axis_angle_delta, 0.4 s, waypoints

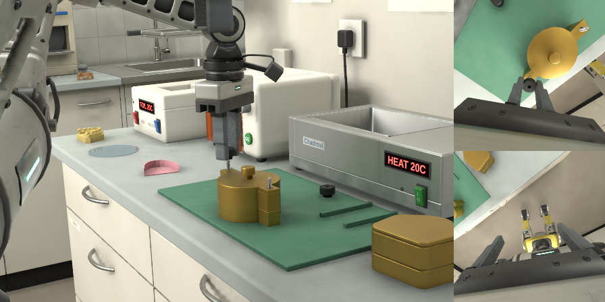R 278 29 1249, 0 0 -100, 0 -100 0, 110. L 345 518 1010, 0 0 -100, -62 -79 0, 24. Base. Camera 212 -593 1271, 11 97 -23, 99 -13 -4

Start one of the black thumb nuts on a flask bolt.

right position: 0.0 0.0 0.0
left position: 0.1 -0.1 -0.5; gripper: 1.3
base: 0.0 0.0 0.0
